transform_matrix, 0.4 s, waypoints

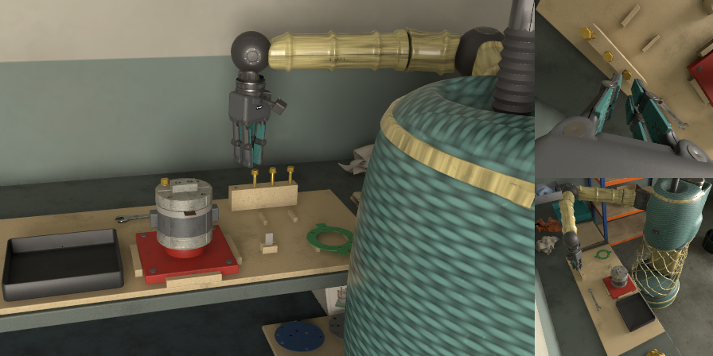R 747 -262 130, 0 1 -100, -4 100 1, 19. Base. Camera -247 658 642, 66 -65 -38, -69 -72 3
matrix: -0.999 -0.044 0.003 0.747 -0.044 0.999 0.007 -0.262 -0.003 0.007 -1.000 0.130; gripper: 0.019
base: 0.000 0.000 0.000

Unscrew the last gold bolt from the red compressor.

matrix: -0.998 0.068 0.006 0.737 0.068 0.998 0.010 -0.218 -0.005 0.011 -1.000 0.199
